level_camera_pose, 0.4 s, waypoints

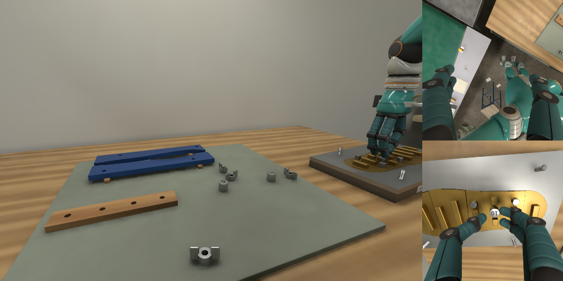R 442 164 490, 1 100 1, -91 1 -41, 22, tips 0 -19 146, 12 20 147, -12 20 147. L -387 -250 -177, 0 100 0, 70 0 72, 126, tips 0 75 145, 12 -74 147, -12 -74 147. Base. Head -46 16. Camera 1068, 0 28 96, 100 0 0
R610541373501600501409501459022t500500500i500500500m500500500 L403438206500600500570500572126t500500500i500500500m500500500 B500500500 E500500

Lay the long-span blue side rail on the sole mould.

R610530373501600501409501458023i500501500 E500499
